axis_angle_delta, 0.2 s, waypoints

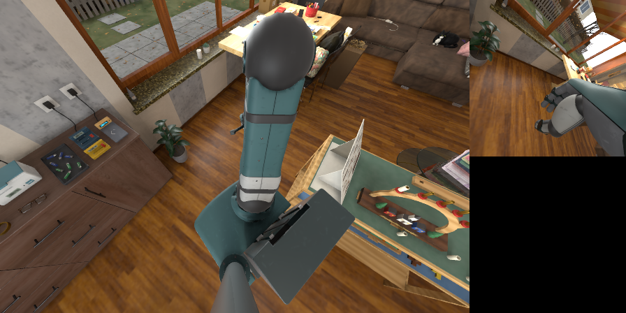R 362 -251 1067, -8 -15 -99, 89 -47 0, 27, tips 15 26 124, 24 68 125, 6 68 125. Base. Camera -9 132 1709, 38 -31 -87, -63 -77 0

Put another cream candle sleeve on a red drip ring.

position: 0.0 -0.1 0.0; rotation: 0.88 0.31 0.35 0.2; gripper: 2.8; thumb: 0.0 0.0 0.0
base: 5.4 -0.2 -5.6
